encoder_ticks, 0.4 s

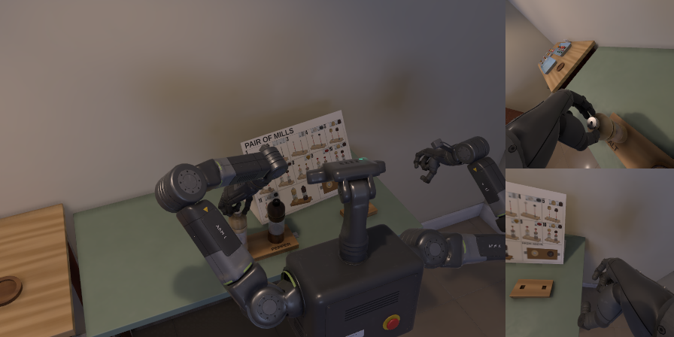R joints 146 110 -105 115 -89 81 -146, 370 -472 175, 12 38 -92, 95 -30 0, 29, tips 16 17 107, 16 77 107, 6 43 74, -10 40 66, -21 40 59. L joints 145 24 -117 114 106 -101 143, 419 156 194, 0 0 -100, -36 -93 0, 29, tips 15 -25 124, 24 -68 126, 6 -69 126, -10 -40 67, -21 -39 60. Torso joints 200. Base. Camera -531 452 1164, 73 -27 -63, -36 -93 -2
3705,3295,853,3361,1033,2973,382,29,16,17,107,16,77,107,6,43,74,-10,40,66,-21,40,59,3699,2319,713,3340,3257,896,3672,29,15,-25,124,24,-68,126,6,-69,126,-10,-40,67,-21,-39,60,200,0,0,2048

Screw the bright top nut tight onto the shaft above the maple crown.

3706,3295,853,3361,1033,2973,382,29,16,16,107,16,77,107,6,43,73,-10,40,66,-21,40,59,3699,2322,715,3345,3251,898,3662,21,15,-30,124,24,-64,126,6,-64,126,-10,-40,67,-21,-39,60,200,0,0,2048
